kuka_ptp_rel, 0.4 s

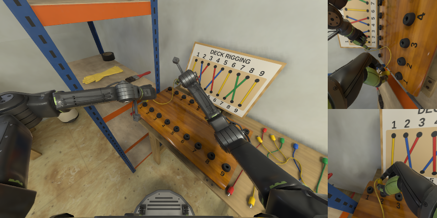R joints 56 8 -35 75 1 -74 94, 718 -91 142, 53 43 -73, 67 -74 5, 4, tips 15 33 125, 16 59 126, 7 45 63, -10 43 56, -22 42 51. L joints 89 39 -95 107 42 -50 3, 578 94 122, 63 27 -73, -36 93 3, 4, tips 16 -32 124, 16 -58 126, 7 -45 63, -10 -43 56, -22 -42 51. Torso joints 416. Base. Head 0 46. Camera 105 0 526, 69 0 -72, 0 -100 0

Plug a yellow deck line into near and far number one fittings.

R: PTP_REL {A1 1.87, A2 -4.14, A3 0.37, A4 -10.65, A5 -2.34, A6 5.44, A7 4.83}
R: GRIP(0.0)
R: SET_thumb({thumb_x 1.0, thumb_y 6.9, thumb_z -3.4})
R: SET_index({index_x 1.6, index_y -7.4, index_z -3.2})
L: PTP_REL {A1 -2.62, A2 0.74, A3 0.27, A4 -2.08, A5 -6.34, A6 2.26, A7 1.54}
L: GRIP(0.0)
L: SET_thumb({thumb_x 1.1, thumb_y -0.2, thumb_z -0.1})
